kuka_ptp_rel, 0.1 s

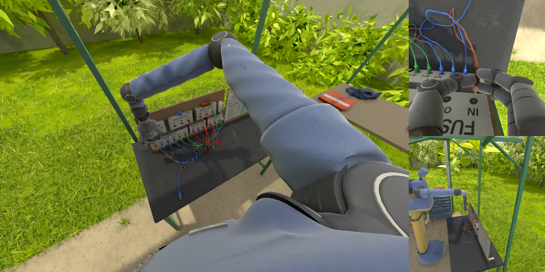R joints 95 13 -113 92 -68 2 70, 772 49 223, 2 0 -100, -14 99 0, 1, tips 0 -13 160, 15 9 161, -15 12 161. Torso joints 922. Base. Head -23 49. Camera 131 -34 914, 60 -26 -76, -40 -92 0

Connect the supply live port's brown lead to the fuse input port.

PTP_REL {A1 -0.07, A2 -0.06, A3 -0.02, A4 -0.22, A5 0.02, A6 0.00, A7 -0.14}
GRIP(0.6)
